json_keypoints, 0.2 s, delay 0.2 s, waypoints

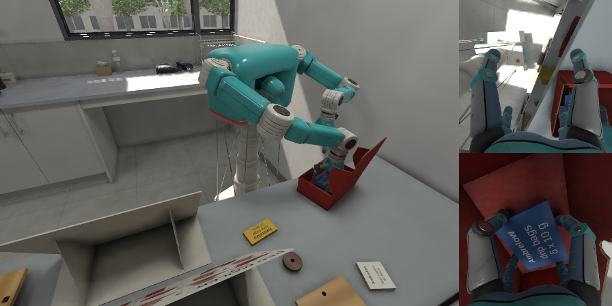R 487 -39 30, -1 0 -100, -40 92 0, 106, tips 0 -60 123, 47 0 125, 0 60 124, -49 0 125. L 359 98 115, 0 1 -100, 74 68 1, 126, tips 0 73 123, 73 0 123, 0 -73 123, -73 0 123. Base. Camera 687 -786 630, -61 56 -57, 68 74 0
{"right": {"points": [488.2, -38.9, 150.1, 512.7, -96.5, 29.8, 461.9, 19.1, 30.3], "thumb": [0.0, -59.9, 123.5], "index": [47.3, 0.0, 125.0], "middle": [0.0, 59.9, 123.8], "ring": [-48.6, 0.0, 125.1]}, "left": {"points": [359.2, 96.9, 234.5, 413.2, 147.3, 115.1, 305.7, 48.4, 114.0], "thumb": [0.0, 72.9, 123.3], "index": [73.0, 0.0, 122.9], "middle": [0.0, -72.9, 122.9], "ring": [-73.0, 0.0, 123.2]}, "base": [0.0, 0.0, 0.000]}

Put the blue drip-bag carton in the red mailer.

{"right": {"points": [488.0, -39.5, 134.2, 509.9, -90.5, 14.0, 465.0, 11.9, 14.4], "thumb": [-1.0, -45.9, 124.5], "index": [41.4, 2.0, 124.9], "middle": [1.0, 37.9, 124.8], "ring": [-44.3, 2.0, 125.1]}, "left": {"points": [358.9, 97.2, 235.0, 413.0, 147.6, 115.5, 305.4, 48.7, 114.5], "thumb": [0.0, 72.2, 123.1], "index": [72.9, 0.0, 123.0], "middle": [0.0, -72.3, 122.9], "ring": [-72.9, 0.0, 123.3]}, "base": [0.2, 0.0, 0.000]}
